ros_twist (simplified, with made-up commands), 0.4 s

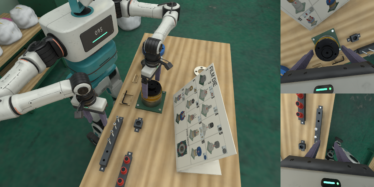R 339 -279 127, 0 0 -100, -93 -36 0, 60. L 427 31 121, 0 0 -100, 10 -100 0, 124. Base. Camera 734 -472 824, -37 49 -79, 82 58 -3

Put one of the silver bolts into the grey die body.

right_twist: {linear: {x: 0.034, y: 0.103, z: 0.013}, angular: {x: 0.00, y: 0.00, z: 0.00}}
right_gripper: {position: 0.032}
left_twist: {linear: {x: 0.001, y: 0.004, z: 0.096}, angular: {x: 0.00, y: 0.00, z: 0.00}}
left_gripper: {position: 0.124}
cmd_vel: {linear: {x: 0.000, y: 0.000}, angular: {z: 0.000}}
